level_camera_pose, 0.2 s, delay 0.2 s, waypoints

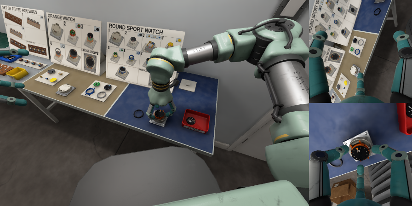R 22 446 329, 0 100 0, 23 0 -97, 56, tips 0 -36 146, 31 18 147, -31 18 146. L -400 243 297, 66 59 46, 43 21 -88, 142, tips 0 82 147, 71 -41 147, -71 -41 147. Base. Camera 498, 0 76 65, 100 0 0
R505611332500600500523500403056t500500500i500500500m500500500 L400561324566559546543521412142t500500500i500500500m500500500 B500500500

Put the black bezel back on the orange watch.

R504608333500600500544500410056t500501500 B500500501
